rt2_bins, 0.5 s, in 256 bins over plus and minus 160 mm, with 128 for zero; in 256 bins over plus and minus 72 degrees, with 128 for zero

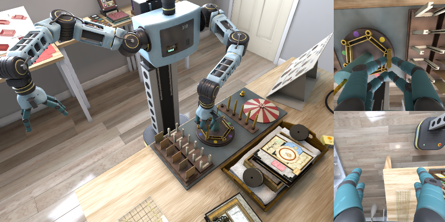R 215 -671 326, 0 0 -100, 0 100 0, 112, tips 19 -66 131, 19 66 131, -19 66 131, -19 -66 131. L 462 -104 116, 0 0 -100, 0 -100 0, 7, tips 19 11 131, 19 -12 131, -19 -8 131, -19 4 131. Base. Camera 932 -556 870, -62 34 -71, 54 84 -7

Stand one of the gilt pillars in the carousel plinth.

0 128 128 128 128 128 128 0 128 128 128 128 128 128 128 128 128 128 128 128 128 128 127 128 128 128 222 128 137 130 128 117 131 128 118 131 128 139 131 128 128 128
